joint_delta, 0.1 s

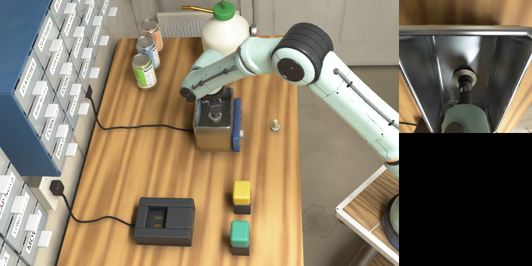R joints 73 48 1 86 -1 45 -131, 379 -678 977, 0 0 -100, -86 51 0, 0. Camera 944 117 2136, -33 -53 -78, -76 64 -11

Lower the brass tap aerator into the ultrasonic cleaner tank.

R500501500500500499500500
